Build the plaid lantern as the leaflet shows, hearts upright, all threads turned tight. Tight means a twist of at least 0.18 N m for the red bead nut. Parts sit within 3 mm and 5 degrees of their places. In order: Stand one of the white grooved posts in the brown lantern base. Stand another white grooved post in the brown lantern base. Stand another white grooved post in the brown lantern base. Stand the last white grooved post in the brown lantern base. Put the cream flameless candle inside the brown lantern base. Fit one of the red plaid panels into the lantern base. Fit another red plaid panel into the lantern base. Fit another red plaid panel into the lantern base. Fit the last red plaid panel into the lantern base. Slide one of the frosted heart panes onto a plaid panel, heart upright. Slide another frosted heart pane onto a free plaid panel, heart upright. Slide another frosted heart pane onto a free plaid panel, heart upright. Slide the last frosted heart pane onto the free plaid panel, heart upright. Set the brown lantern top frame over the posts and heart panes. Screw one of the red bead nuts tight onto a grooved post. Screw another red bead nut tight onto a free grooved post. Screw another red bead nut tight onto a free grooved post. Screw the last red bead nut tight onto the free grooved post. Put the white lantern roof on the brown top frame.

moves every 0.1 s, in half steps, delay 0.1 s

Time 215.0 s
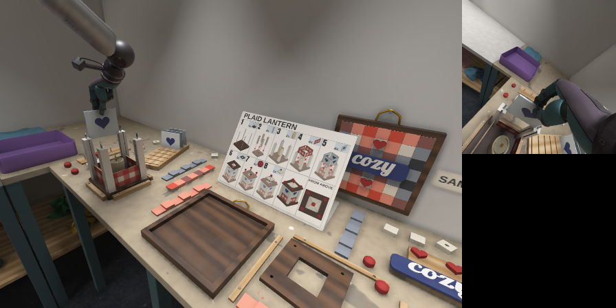C524 R388548439485599504421486560000t515540624i523553625m507553625r490543556l478541551e382444368

R499510496502500499500t500516494i499492497
R498522494503500498500t500514495m498492497
R498540494505500497500t500513495i499493497m498493497
R498556494t500512496i499494498m499494497e514518522
R498574497i499495498m500495497
R498586497t500511496
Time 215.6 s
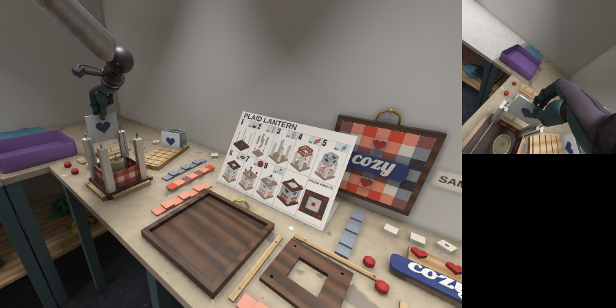C524 R388553439486599506421486560000t515539624i524553625m506553625r490543556l478541551e384446370

R499584498
R499574496
R499554496
R499534496m500495498
R501518497
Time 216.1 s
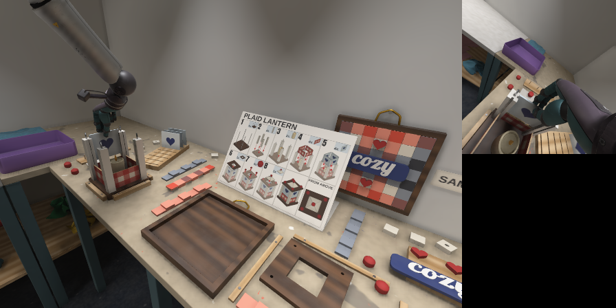C524 R388569439486599506421486560000t515539624i524553625m506553625r490543556l478541551e390453376

R501506497t500510497
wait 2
Rt500505498i499498499m499497499
Rt500500499i500501500m500500501
Rt500498500i500502500m500502500
Rt500496500i500504500m500504499
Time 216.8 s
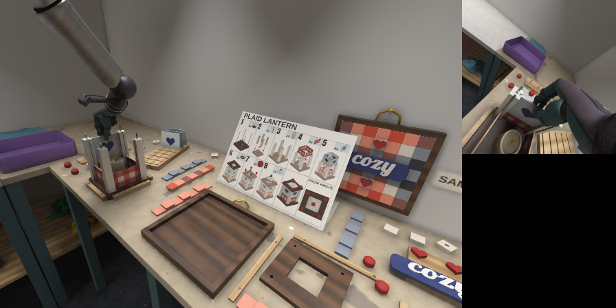C524 R388571439487599506421486560000t515538624i524554625m506554626r490543556l478541551e391454377

Rt500496500i500504500m500505499
Ri500504500m500505500r500499501l500500501
Ri500503500r500498503l500499504
Rr500499503l500499503
Rr500499506l501498505
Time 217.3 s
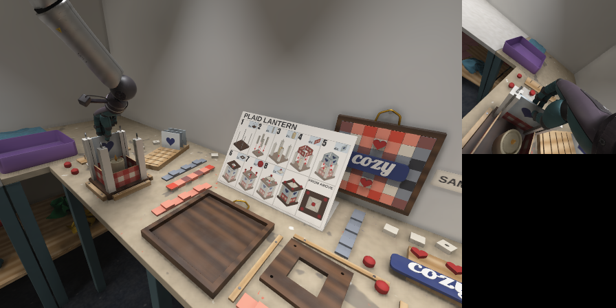C524 R388571439487599506421486560011t515534624i524559625m507560625r490542557l478541552e391454377

Rt500499501r500499505l501500503
R501486497r500500504l500501503
R501466497r500500502l500500502
R501448497r500500502
R499436496
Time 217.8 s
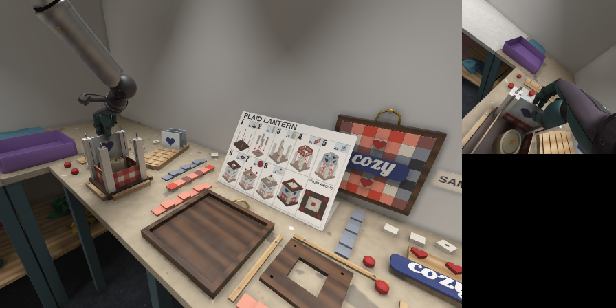C524 R388570439487599506421486560012t515533625i524560625m507560625r490541564l478540558e390453377

R499444496l501500501e474474481
Rr500499501l501500501
hold
R499494498l500499501
hold
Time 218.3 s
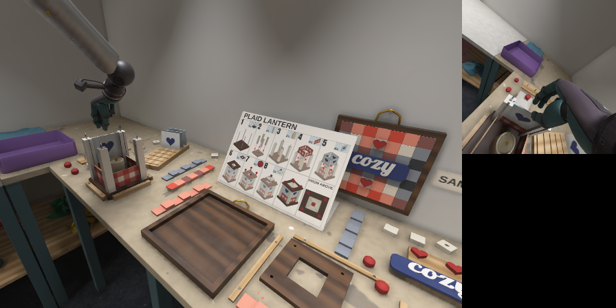C524 R388561439487599506421486560012t515533625i524560625m507560625r490540566l479540559e386449373

hold
R512476514502510499500
R523458535503520501500
R545458569503538501500
R561476594504552502500
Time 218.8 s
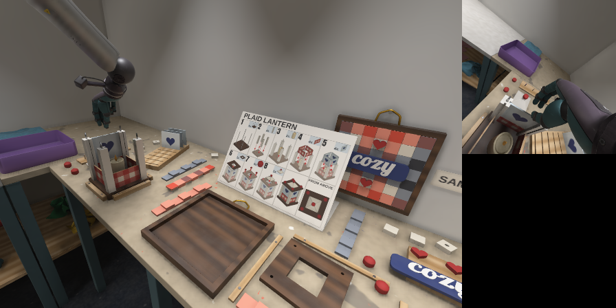C524 R390557442487599507425485565012t515533625i524560625m507560625r490540566l479539560e385448372

R572498611504564502500
R578512619506568501500e510534544
R576522620504570499500
R575532618506568498500
R574546617506566498500
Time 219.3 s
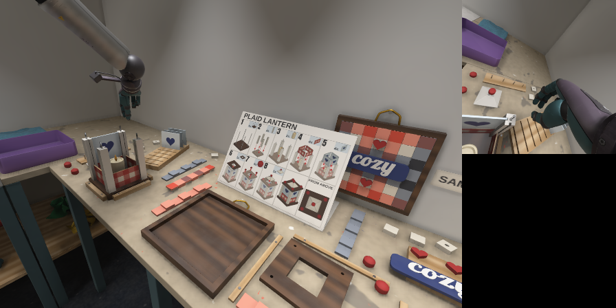C524 R403557463490599514455483588012t515533625i524560625m507560625r490540566l479539560e386453378

R572558613506564498500
R569568610505564497500
R567574607505562497500
R566578605505562497500e489600581
R564578602503558498500
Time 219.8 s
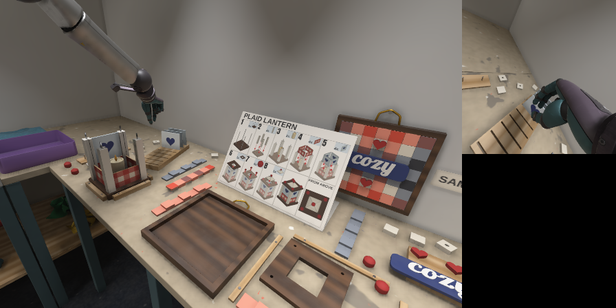C524 R418568487498598519497481598012t515533625i524560625m507560625r490540566l479539560e389466391

R553564585503548498500
R537546564502536496500
R523526540504524495500
R513516523502514496500
hold
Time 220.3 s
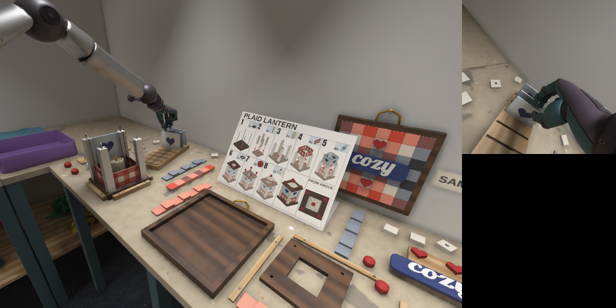C524 R428581503505598519528480594012t515533625i524560625m507560625r490540566l479539560e382484405

R502504503502504499500
R502500499
hold
hold
hold
R501500497
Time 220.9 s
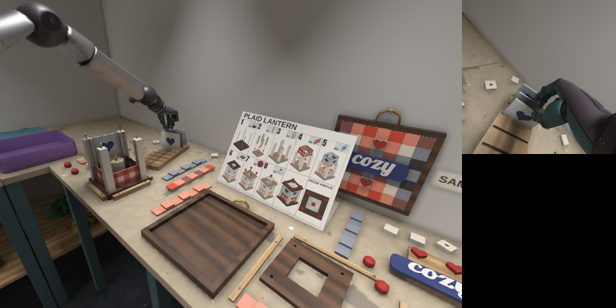C524 R429582505507598520531479593012t515533625i524560625m507560625r490540566l479539560e381486407

hold
hold
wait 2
R498508494
R497520492
R497532492
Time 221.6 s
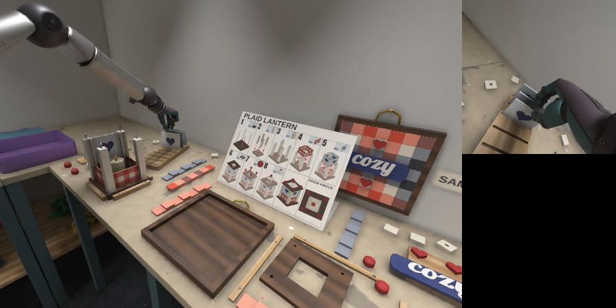C524 R429583505507598520531479593012t515533625i524560625m507560625r490540566l479539560e381487407

R497536495
R498532497
R498528494
hold
R497526492m500502502
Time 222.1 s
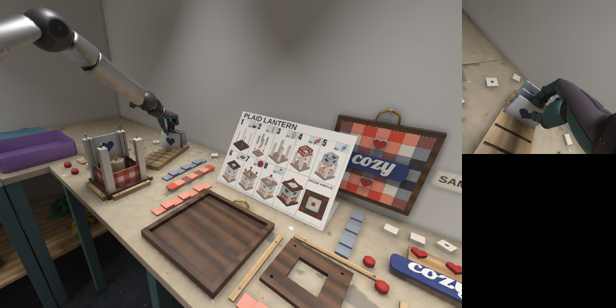C524 R429587505508597521531477592012t515533625i524560625m506559623r490540566l479539560e386489406

hold
Rm500503504
hold
Rm500504505
R498518489m500504505
R498508489m500505505
R498498489m500505505
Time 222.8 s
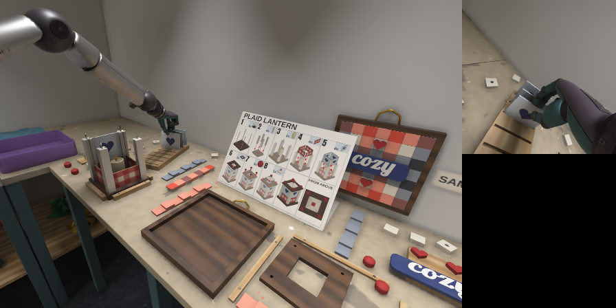C524 R429587505508597522531477592012t515533625i524560625m506559624r490540566l479539560e386489406

R497484492
R498478494
R499474496m500504502
R499474496m500499498
R498482494m500497497
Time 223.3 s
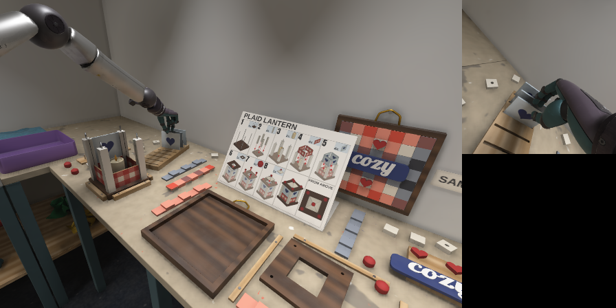C524 R429584505507598520531479593014t515533625i524560625m506564628r490540566l479539560e383487406

hold
R498496497
hold
R501496497
hold
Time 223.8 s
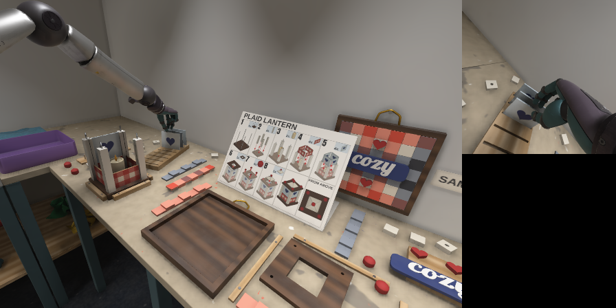C524 R428582504507598520531479593013t515533625i524560625m506561625r490540566l479539560e382486406

hold
R499498496
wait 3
R510498520
R518498543
R526498569
R526498581
